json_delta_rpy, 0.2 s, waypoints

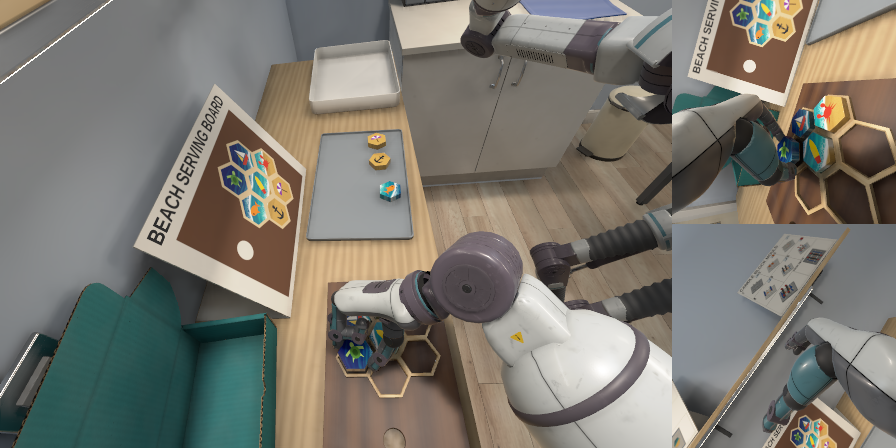R 680 -237 489, 74 67 3, 66 -74 11, 119, tips 21 -14 152, 30 130 154, 6 130 155. L 800 323 53, 24 42 -88, -87 49 0, 28, tips 22 -25 153, 22 -90 154, 9 -55 78. Camera 771 471 571, 10 -61 -78, -99 -2 -11

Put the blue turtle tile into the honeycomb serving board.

{"right": {"position": {"x": -0.3, "y": 0.0, "z": 0.3}, "rotation": {"roll": 0.0, "pitch": -0.1, "yaw": 0.0}}, "left": {"position": {"x": 0.0, "y": 0.1, "z": -5.5}, "grip": 0.11, "thumb": {"thumb_x": 0.7, "thumb_y": -8.7, "thumb_z": -1.2}, "index": {"index_x": 1.1, "index_y": 8.7, "index_z": -1.2}, "middle": {"middle_x": 0.0, "middle_y": 0.0, "middle_z": -0.1}}}
